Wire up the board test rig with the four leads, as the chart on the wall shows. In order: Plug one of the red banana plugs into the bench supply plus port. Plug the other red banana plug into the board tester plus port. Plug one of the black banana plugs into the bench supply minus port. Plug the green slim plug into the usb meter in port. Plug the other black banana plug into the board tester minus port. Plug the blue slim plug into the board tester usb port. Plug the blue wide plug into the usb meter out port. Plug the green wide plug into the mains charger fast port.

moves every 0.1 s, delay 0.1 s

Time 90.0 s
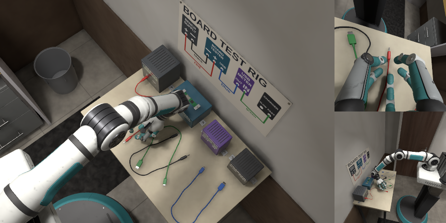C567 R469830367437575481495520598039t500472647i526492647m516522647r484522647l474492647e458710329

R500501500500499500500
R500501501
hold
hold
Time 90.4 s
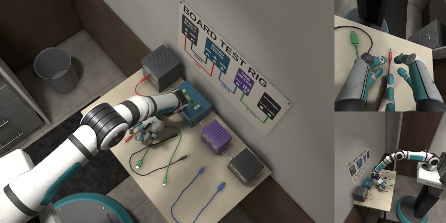C567 R469830367437576480493520598039t500472647i526492647m516522647r484522647l474492647e458711329

R492503499499499500500
R483505496
R477507494500499500500
R477509494500498500500
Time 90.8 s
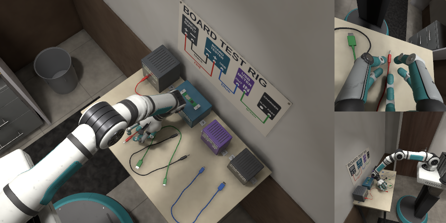C567 R464831365438575479492521598039t500472647i526492647m516522647r484522647l474492647e456708330

R483511496
R490512498
R495509499
R498506500t500502500i498500500m499499500r501498500l503501500
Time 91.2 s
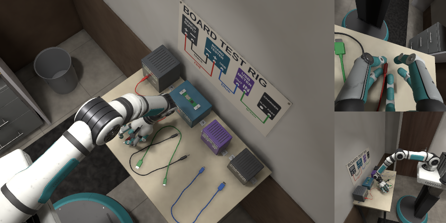C567 R457836363438575478491521597039t500472647i526492647m516522647r484522647l474492647e455709332

R500504501t500505500i495501500m497496500r503495500l506502500
R500504501t500508500i492502500m495493500r505493500l508503500
R500504501t500510500i490503500m494491500r505492500l510503500
R500504501t500506500m497496500r503495500l500501500
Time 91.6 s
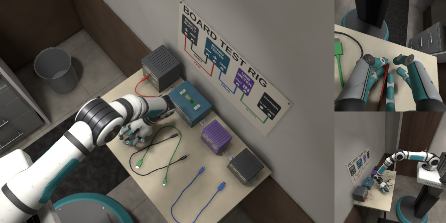C567 R457837363438575478491521597027t500479647i521493647m513517647r488518647l481493647e455710332

Rt500505500i495502500m496496500r502494500l498501499
Rt500501499i498501498m498498498r500496498l504504498
Rt500504497i495502496m496494496r503493495l509505496
Rt500504497i494502496m496494496r504492495l511506496
